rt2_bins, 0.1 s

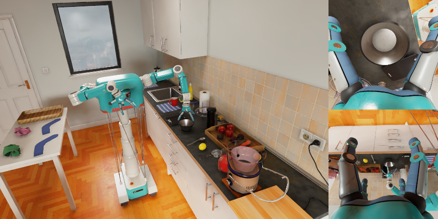R 433 -6 395, 1 43 -90, -70 65 31, 126, tips 0 -73 123, 72 0 123, 0 72 123, -72 0 123. L 367 540 143, 0 0 -100, 25 -97 0, 126, tips 0 96 107, 95 0 109, 0 -95 109, -96 0 108. Base. Camera 1916 -196 1046, -86 29 -43, 34 94 -6

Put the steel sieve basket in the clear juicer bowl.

0 128 128 128 128 128 128 0 128 128 128 128 128 128 128 128 128 128 128 128 127 128 124 128 128 128 0 128 128 128 128 128 128 128 128 128 128 128 128 128 128 128
